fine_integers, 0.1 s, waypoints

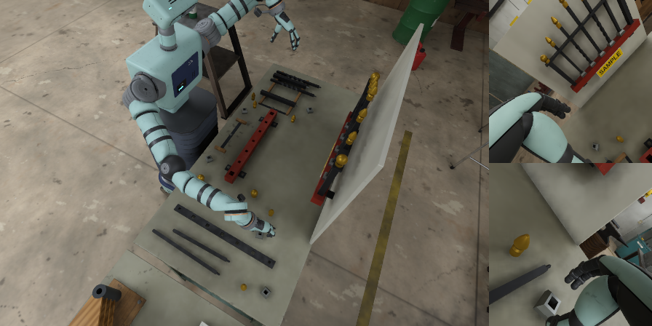R 678 -386 48, 0 0 -100, 97 26 0, 49, tips 13 8 105, 20 70 106, 5 70 105. L 438 229 413, 0 0 -100, -100 0 0, 81, tips 13 10 103, 18 -89 104, 3 -90 105. Base. Camera 743 -710 1015, -23 49 -84, 88 48 4
67841,-38646,4799,-19095,-24889,-19,4896,1291,840,10459,1985,6974,10560,528,7018,10535,43750,22930,41273,-22230,22191,-2,8060,1268,1032,10331,1784,-8904,10426,345,-8953,10525,0,0,0

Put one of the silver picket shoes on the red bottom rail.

67831,-38667,4452,-19074,-25026,26,4443,1289,1154,10455,1988,6920,10562,530,6885,10533,43719,22984,41276,-22236,22213,-5,8060,1268,1032,10331,1784,-8904,10426,345,-8953,10525,59,63,11
